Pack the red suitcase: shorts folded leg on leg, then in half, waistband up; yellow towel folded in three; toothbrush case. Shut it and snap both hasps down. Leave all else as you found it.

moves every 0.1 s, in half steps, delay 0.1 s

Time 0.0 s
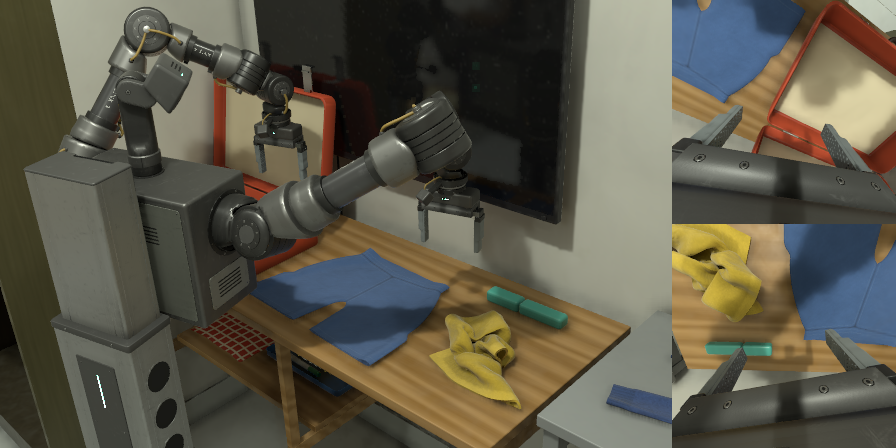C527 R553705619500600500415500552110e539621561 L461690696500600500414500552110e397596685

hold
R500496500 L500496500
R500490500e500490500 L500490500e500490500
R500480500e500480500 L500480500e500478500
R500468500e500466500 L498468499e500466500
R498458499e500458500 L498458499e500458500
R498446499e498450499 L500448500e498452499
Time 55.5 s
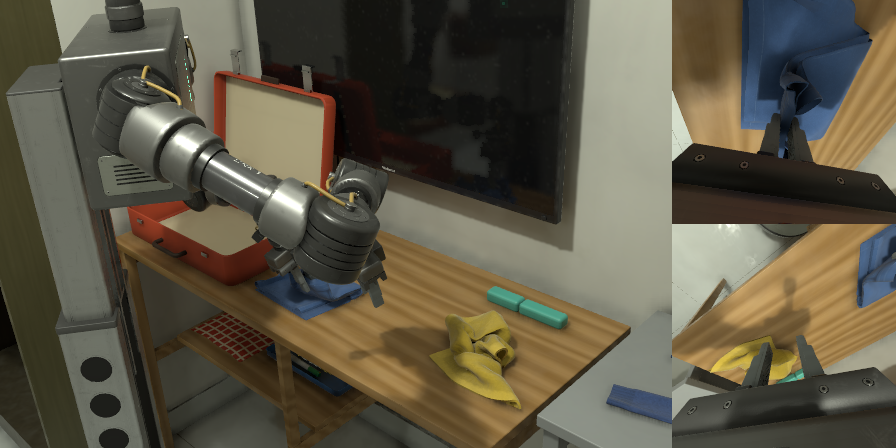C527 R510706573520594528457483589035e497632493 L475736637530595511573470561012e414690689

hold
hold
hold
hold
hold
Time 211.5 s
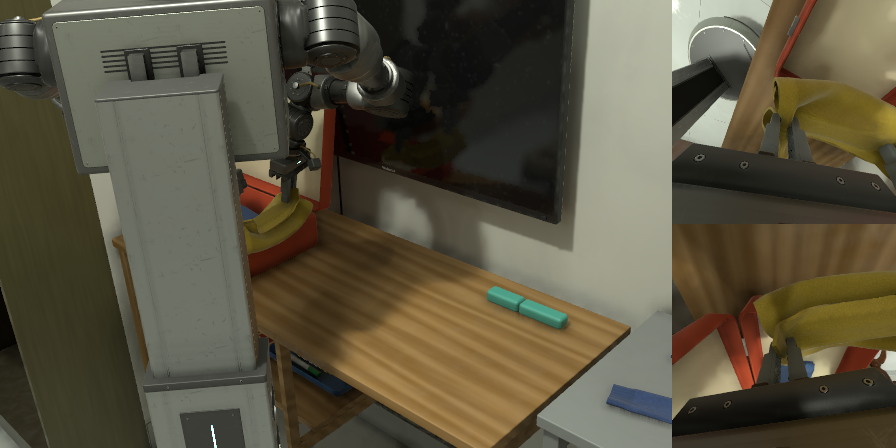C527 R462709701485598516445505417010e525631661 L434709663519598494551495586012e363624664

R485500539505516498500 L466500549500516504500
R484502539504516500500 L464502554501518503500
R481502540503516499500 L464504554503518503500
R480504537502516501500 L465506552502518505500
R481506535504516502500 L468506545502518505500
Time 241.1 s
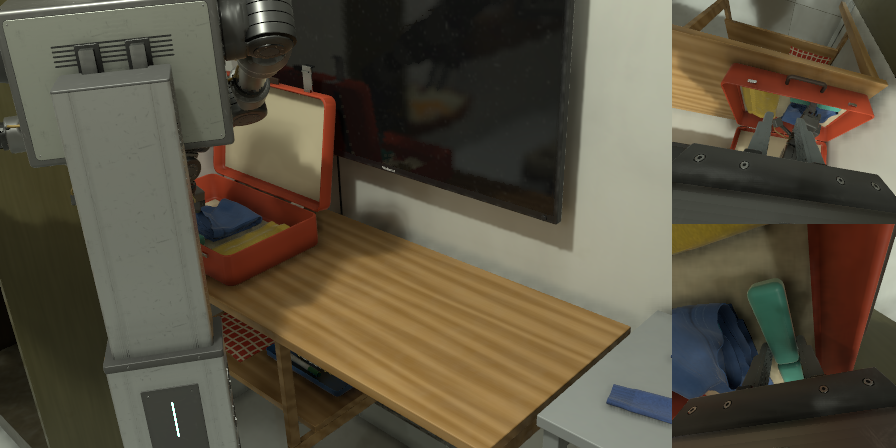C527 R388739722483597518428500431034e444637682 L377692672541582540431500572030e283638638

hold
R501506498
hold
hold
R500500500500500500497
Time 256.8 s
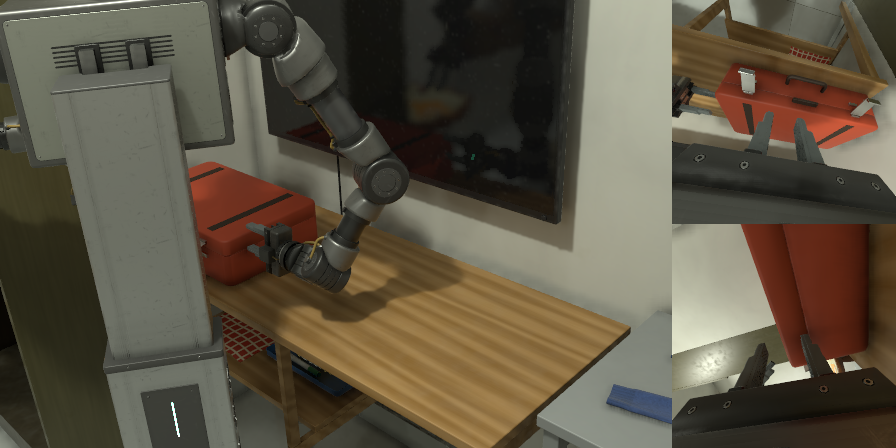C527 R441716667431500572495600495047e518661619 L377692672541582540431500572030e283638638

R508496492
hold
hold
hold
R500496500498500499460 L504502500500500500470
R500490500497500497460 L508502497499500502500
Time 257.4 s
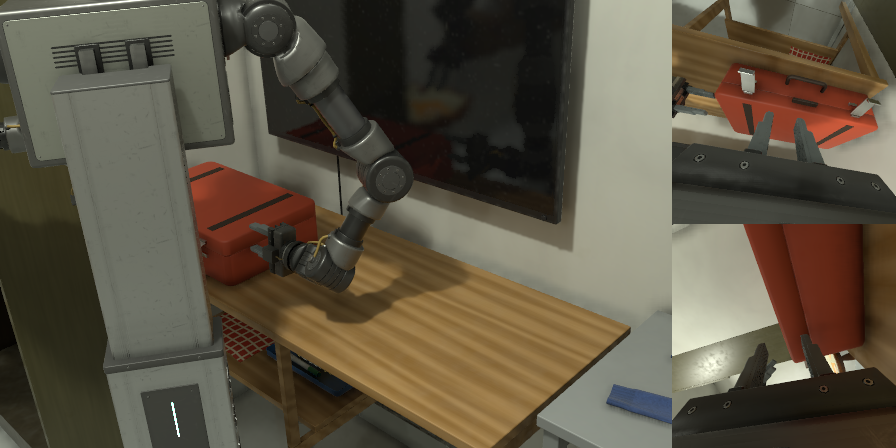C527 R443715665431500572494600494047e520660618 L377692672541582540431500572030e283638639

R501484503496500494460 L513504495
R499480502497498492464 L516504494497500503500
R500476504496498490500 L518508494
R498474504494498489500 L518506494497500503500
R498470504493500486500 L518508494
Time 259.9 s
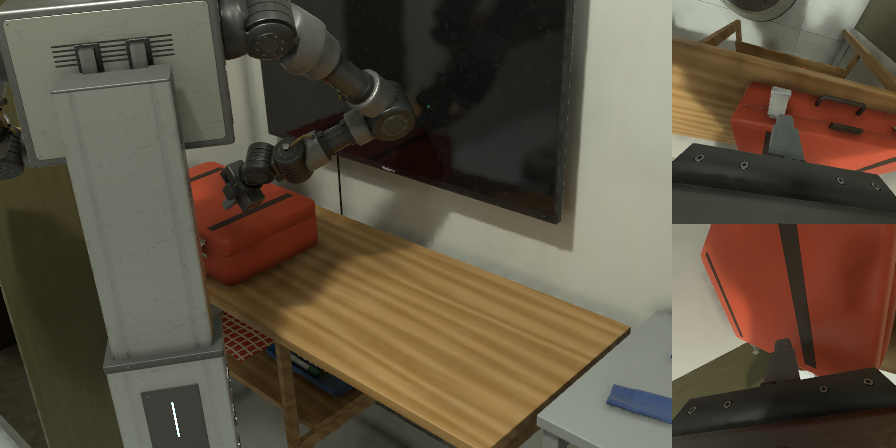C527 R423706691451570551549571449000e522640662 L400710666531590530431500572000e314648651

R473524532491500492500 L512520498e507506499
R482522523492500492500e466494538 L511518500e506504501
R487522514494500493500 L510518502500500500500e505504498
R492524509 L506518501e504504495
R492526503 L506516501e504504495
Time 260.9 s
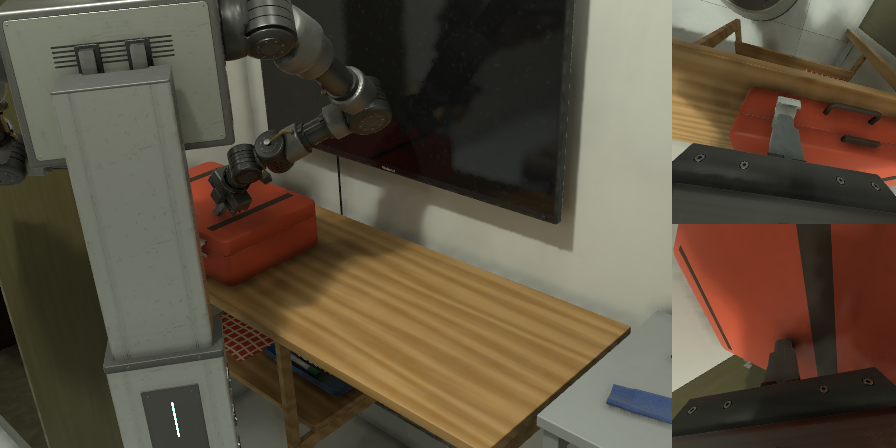C527 R417714698455576547552565445000e513641669 L403717665530591530431500572000e316650649

hold
hold
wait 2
L499500506
hold
hold
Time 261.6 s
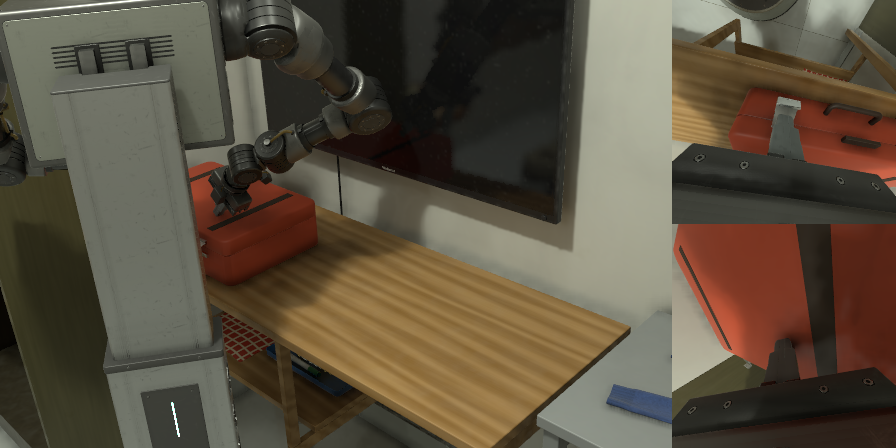C527 R417714698455576547552565445000e513641669 L403717666530590530431500572000e316650650

hold
L499508502
L500514504
L499520502
L499520502
L498522499
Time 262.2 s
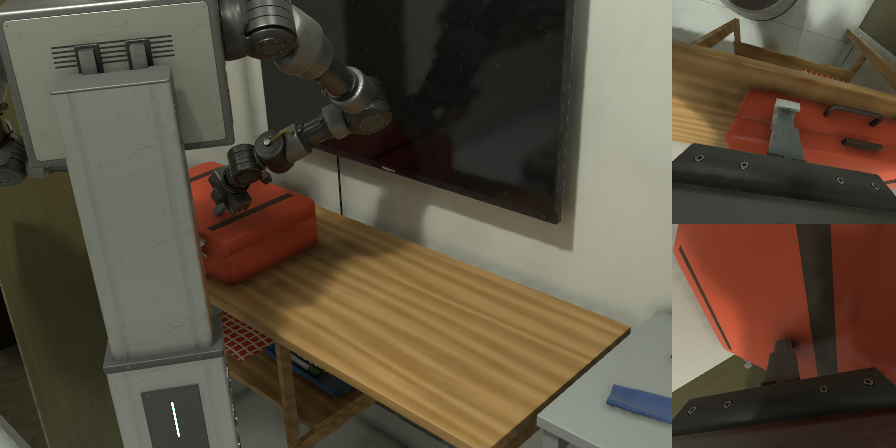C527 R417714698455576547552565445000e513641669 L403719666530591530431500572000e315651649

L497522501
L499522502
L500526504
L502528505
L503528508
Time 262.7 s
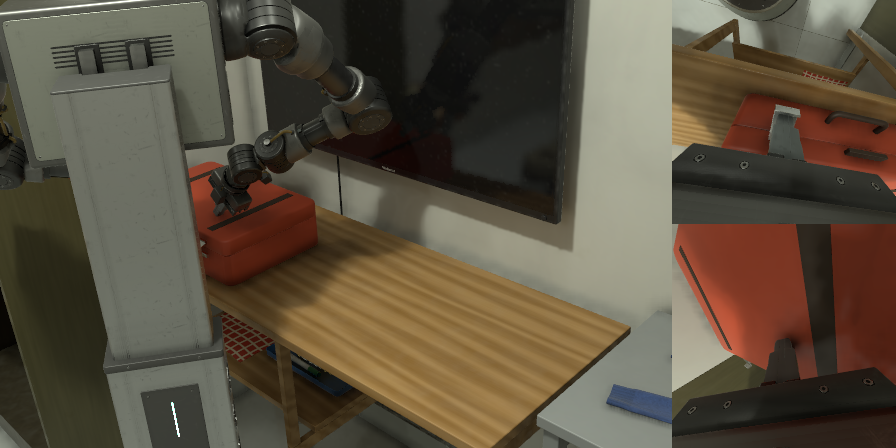C527 R417714698455576547552565445000e513641669 L403723666531590530431500572000e315651648

L503528508
L507528509
R499516502498498499500 L508528512
L510526513e519500506
L510522513
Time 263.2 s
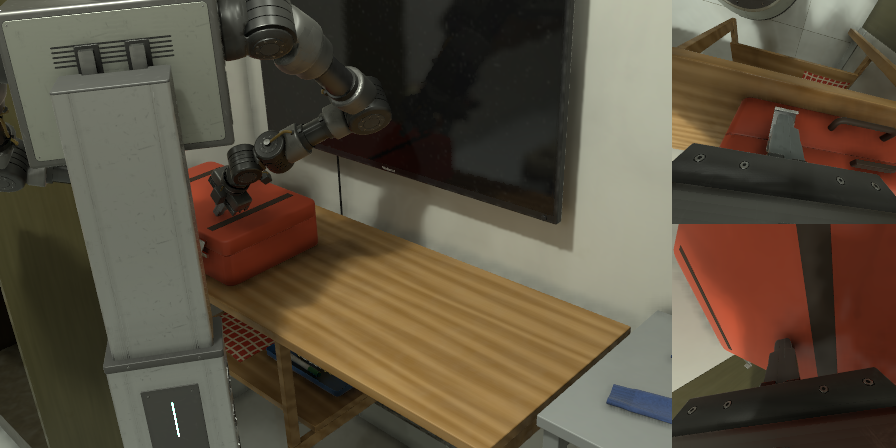C527 R417714698455576547552565445000e513641669 L405729668531590530431500572000e318652647

L512518514
L511514515
L512512514
L510508513
L511506511
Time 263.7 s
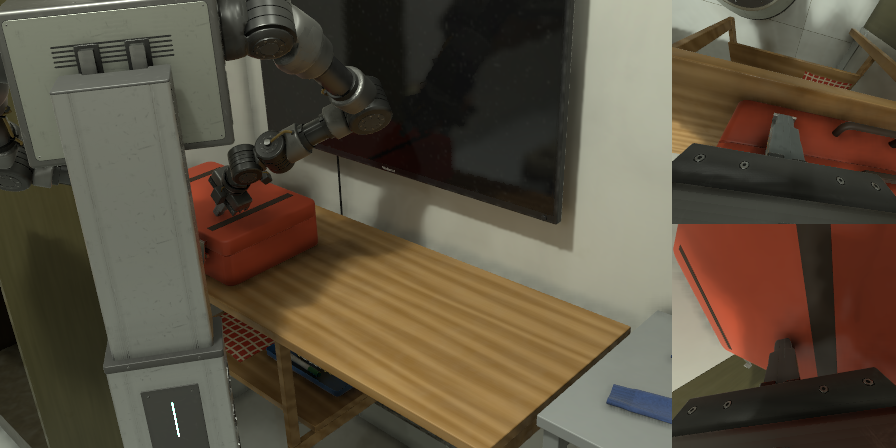C527 R417714698455576547552565445000e513641669 L407733669530591529431500572000e321653648

L508504512
L507504509
hold
L504502506
hold
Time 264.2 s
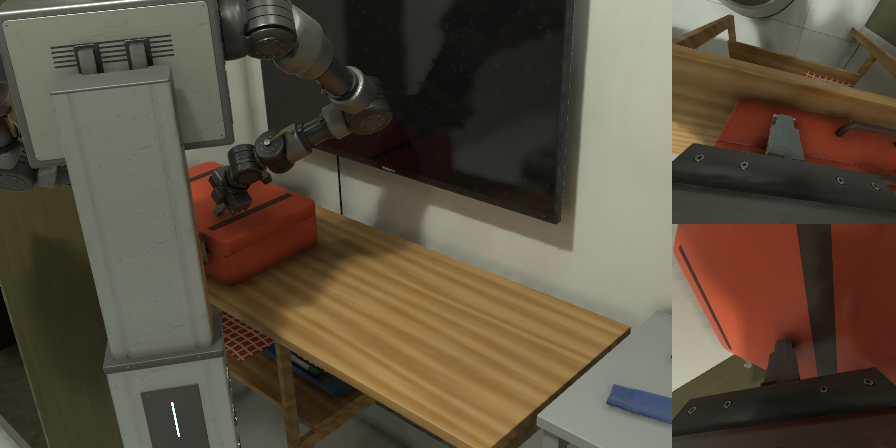C527 R417714698455576547552565445000e513641669 L408733670530591529431500572000e322653648

hold
L505502509
L507502509
hold
hold
L508502512
L510502513
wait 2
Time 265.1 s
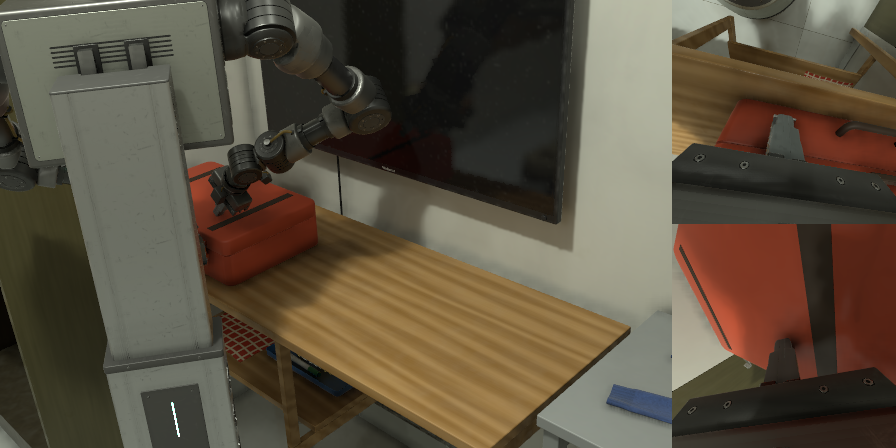C527 R417714698455576547553565445000e513640669 L408733670530591529431500572000e323653648

L511502515
L513502516
hold
hold
L503500508
L494498499
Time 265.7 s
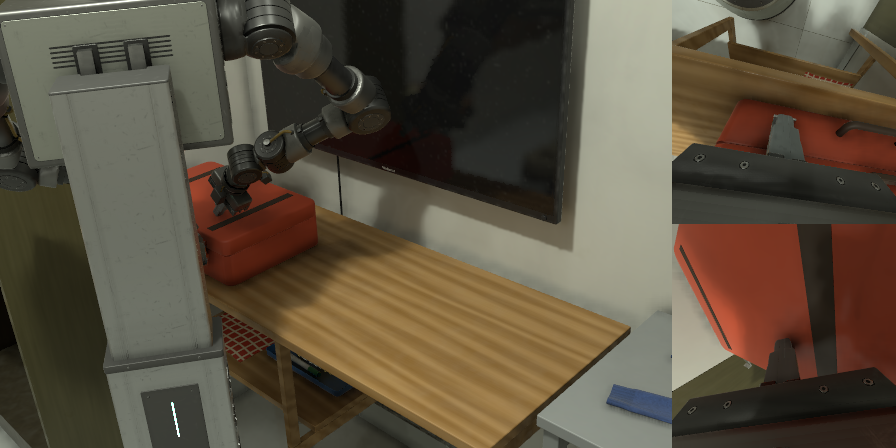C527 R417714698455576547553565446000e513640669 L408733670529591529431500572000e323653648

L482494490
R499514502 L472492484
R499506502 L469486487
R497496503 L470484494e469490502
R496486505 L469478506e468484508
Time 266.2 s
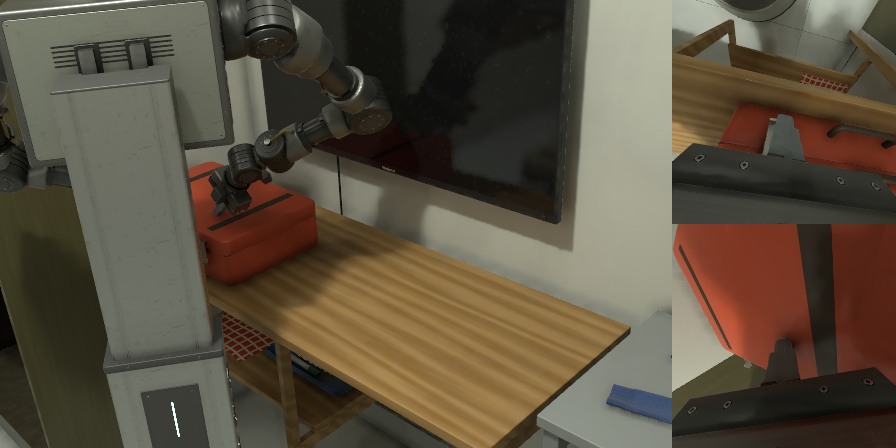C527 R417713698455576547553565445000e513640669 L403731668530591530431500572000e317653647

R492478508 L462474517
R492480509 L456468527
R490486509 L450468531
R486492512 L449468537
R481494518 L451472538
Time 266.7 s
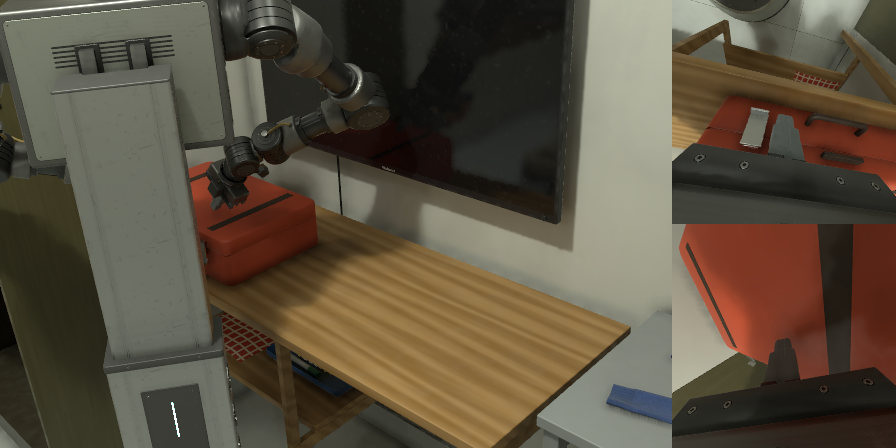C527 R416710700455576546553565445000e513639671 L393724672531590530431500572000e308648649

R479496524 L458476538
R476496527 L458480538
R472498529 L460482537e473470512
R468496530 L459484535
R469498532 L462486534
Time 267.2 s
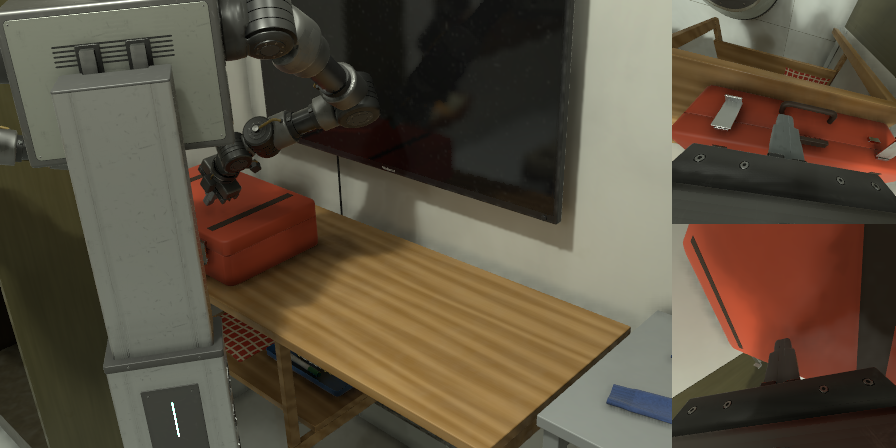C527 R410709706455576546553565445000e508639675 L383719681531591530431500572000e300641651

R468498534 L464488534
R468500534 L467490532
R469498532 L470492529
R472500529 L474494526
R476500525 L478494521
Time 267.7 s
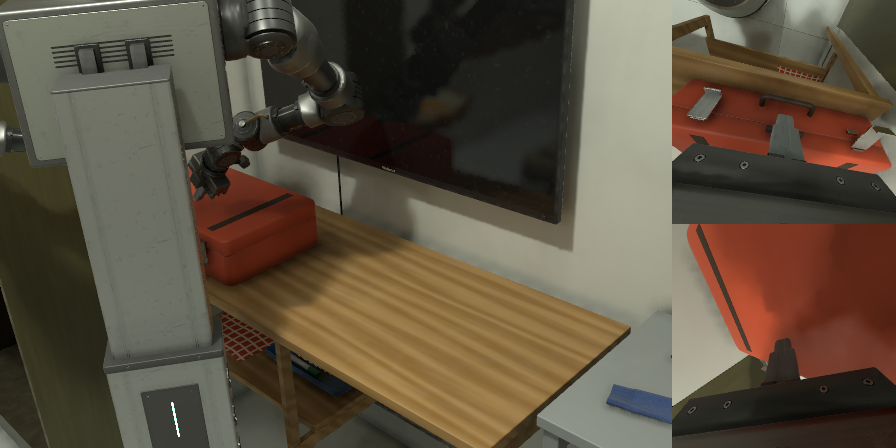C527 R403709714455576546553565445000e500639679 L375716689530591530431500572000e295636652

R485500515 L487496514
hold
hold
hold
hold
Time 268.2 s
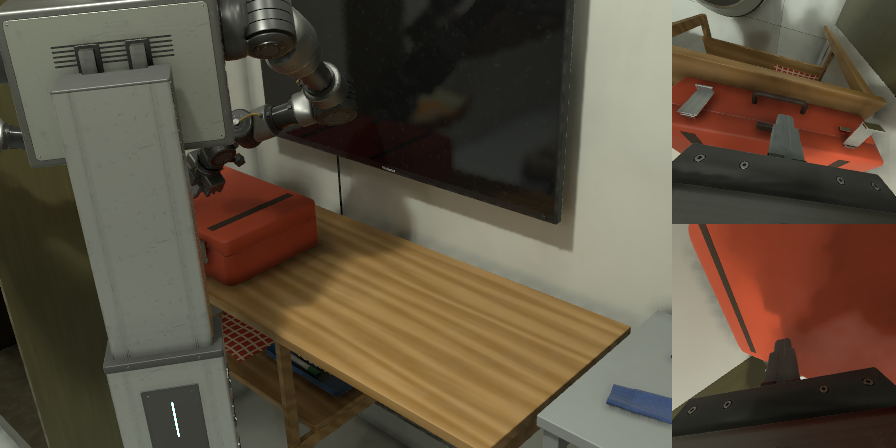C527 R400709716455576546553564445000e496639680 L373716691531591530431500572000e293635652

hold
hold
L501500498
R500500500
hold
hold
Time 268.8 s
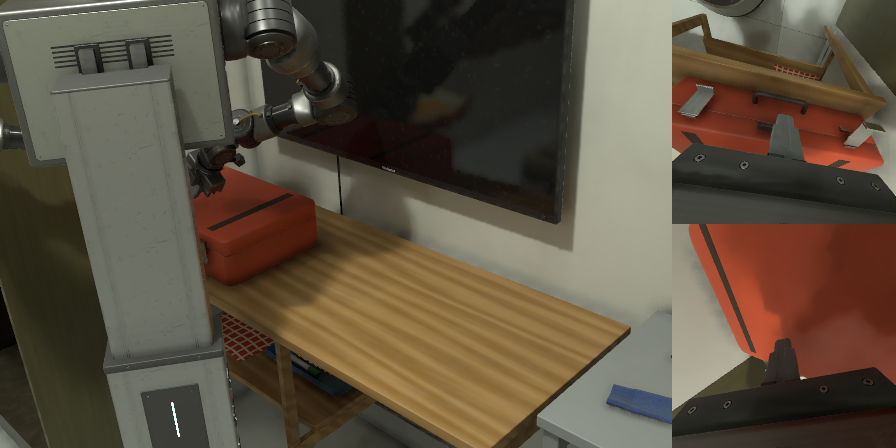C527 R400709716455576546553565445000e496639680 L373716691531591530431500572000e293635652

R493500506 L493500506
R488500512 L485500515
R481500520 L476500527
R476500525 L471500533
R470500529 L466500538
R469502532e460492518 L465498542e492480509
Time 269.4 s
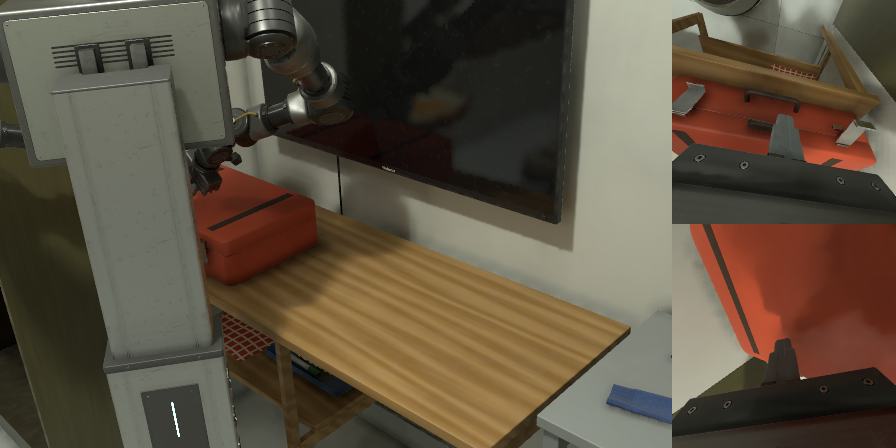C527 R396709720455576546553565445000e491639682 L369716696530591530431500572000e291633652

R466502533 L463498545e493478512
R467502536 L462498549
R468502534 L459500550
R470504531 L461500551
R474508526 L462502549
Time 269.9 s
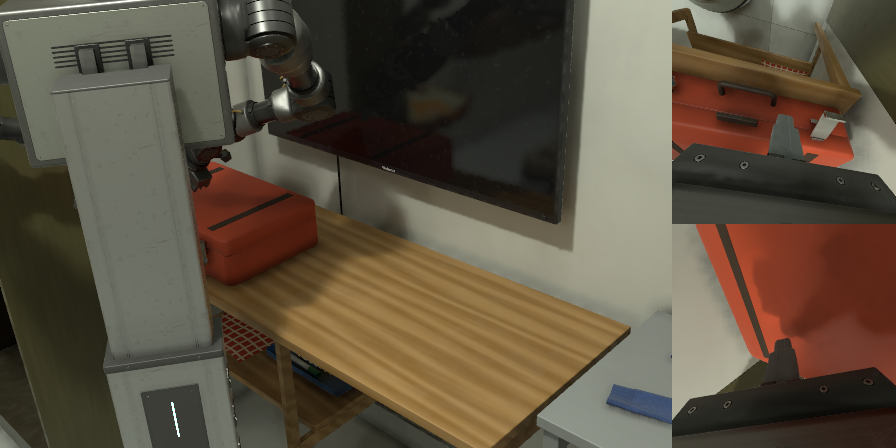C527 R389709728455576546553565445000e483638685 L361716705531591529431500572000e290629654

R477512523 L467504547
R484520517 L471504542
R487524514 L475504539
R492526509 L480504533
R493518506 L484504528
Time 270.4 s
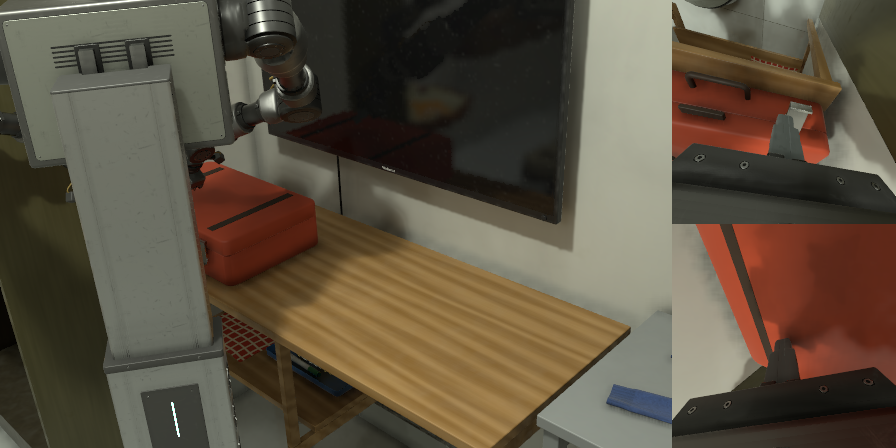C527 R384713733455576546553564445000e475638685 L353717716531591529431500572000e291627656

R496516505 L490504518
hold
hold
L497504503
hold
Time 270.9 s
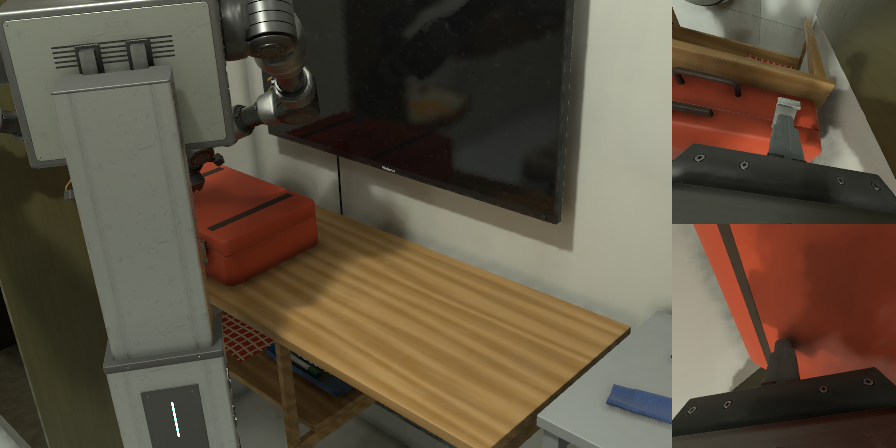C527 R384714733455576547553565445000e474639685 L351717719531590530431500572000e292627658

hold
hold
L497504507
hold
hold
L497504503
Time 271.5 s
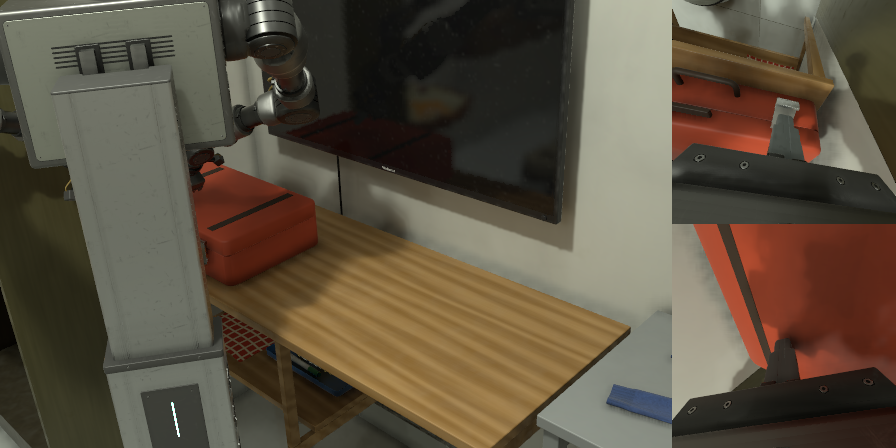C527 R384714733455576547553565445000e474639685 L351717720530590530431500572000e293627658

hold
hold
L502508505
L503516508
L502522505
L498522504
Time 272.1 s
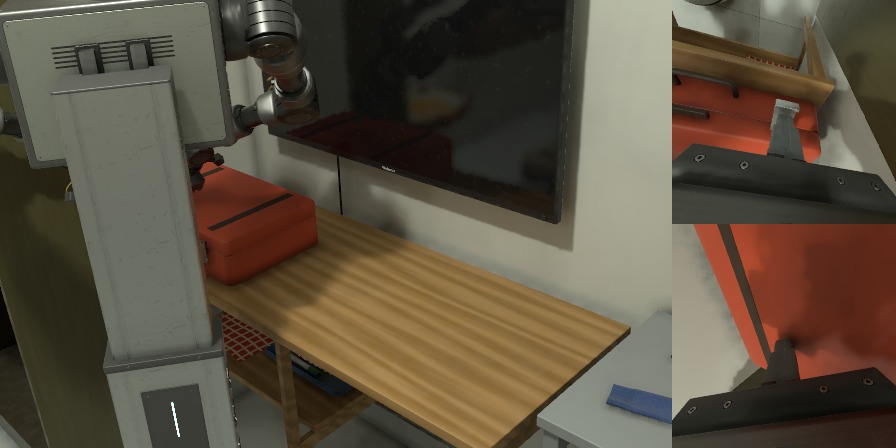C527 R384714733455576547553565445000e474639685 L351719720530591530431500572000e294628658

L497522503
L498524504
L498526504
L500528504
L502528505e517506505
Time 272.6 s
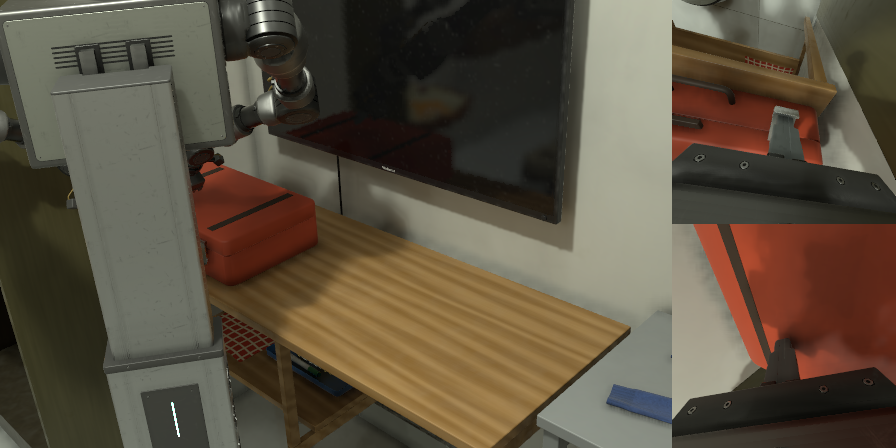C527 R384714733455576547553565445000e474639685 L351724720531590530431500572000e296631657

L503526508
L505526509
L506526511
L508526512
L508524512
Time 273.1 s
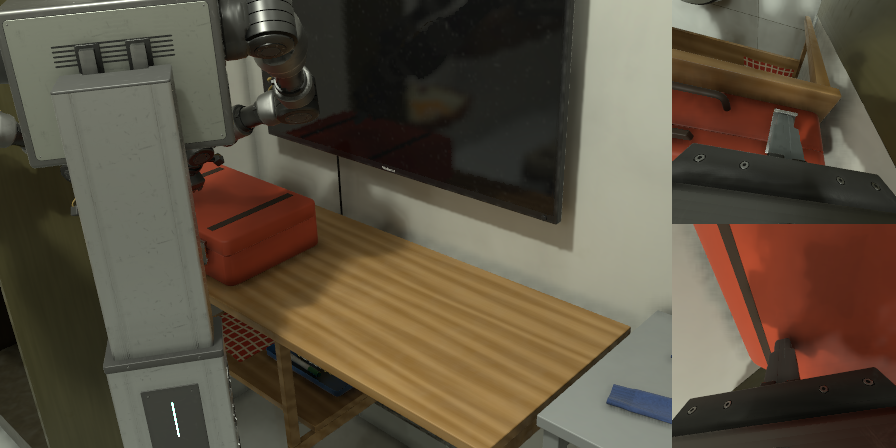C527 R384714733455576547553565445000e474639685 L352729722531590530431500572000e301632659

L510522513
L510522513
L508516512
hold
hold
